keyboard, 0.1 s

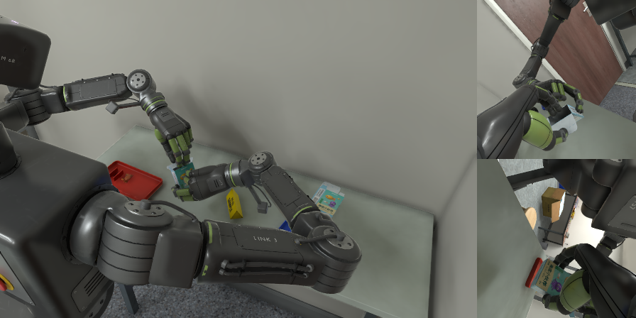R -120 684 698, -58 48 66, -75 0 -66, 51, tips 15 13 124, 24 79 126, 6 79 125, -10 43 56, -22 42 51. L -153 634 736, 23 94 -26, -61 35 72, 30, tips 15 -25 124, 23 -70 124, 6 -70 125, -10 -41 66, -22 -40 58. Base. Camera 773, 1 65 76, 100 -1 0

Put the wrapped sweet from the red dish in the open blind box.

R> x15 L> a2 r6 w2 x8 thumb 0 -4 -2 index 0 3 0 middle 0 3 -1 ring 0 0 -2 little 0 -1 -2
